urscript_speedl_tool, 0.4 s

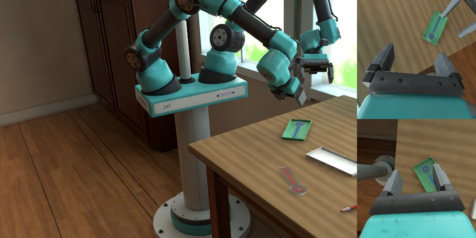R 357 505 1355, 45 78 43, 68 1 -73, 70. L 482 480 1472, -12 58 -80, -99 -5 11, 94. Camera 610, -4 37 93, 99 10 0

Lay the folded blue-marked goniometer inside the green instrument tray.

speedl(in_tool([-0.003, -0.066, -0.078, 0.00, 0.00, 0.00]), a=5) # right
rq_move(66) # right
speedl(in_tool([0.000, 0.000, 0.000, 0.00, 0.00, 0.00]), a=5) # left
rq_move(0) # left
